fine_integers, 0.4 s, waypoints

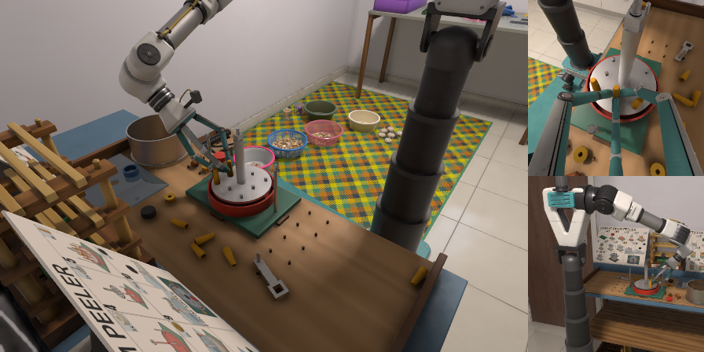R 424 -341 90, -24 64 -73, 95 -1 -32, 8, tips 0 -12 199, 11 7 199, -6 3 197. Base. Camera 866 172 567, -60 -53 -60, -65 76 -2
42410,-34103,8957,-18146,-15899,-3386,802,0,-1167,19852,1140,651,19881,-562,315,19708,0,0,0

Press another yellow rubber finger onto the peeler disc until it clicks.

42430,-34025,9348,-18163,-15904,-3365,0,0,-322,19550,-69,-251,19373,-16,-32,19511,1,-15,2
